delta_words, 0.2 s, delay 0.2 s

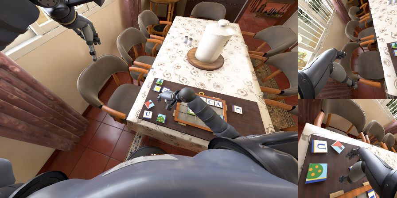R 104 586 331, 2 100 -3, -66 3 75, 70, tips 15 4 124, 24 89 125, 6 90 125, -10 40 66, -21 39 59. L -215 233 388, 0 100 0, 18 0 -98, 96, tips 15 12 123, 21 -106 124, 4 -106 125, -13 -107 122, -28 -104 102. Base. Camera 653, 0 84 54, 100 0 0

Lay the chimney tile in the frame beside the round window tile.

R left 84 down 17 away 19 tipaway 2 cw 8 tipleft 1 open 1t500500500i500500500m500500500r500500500l500500500 L right 0 B500500500
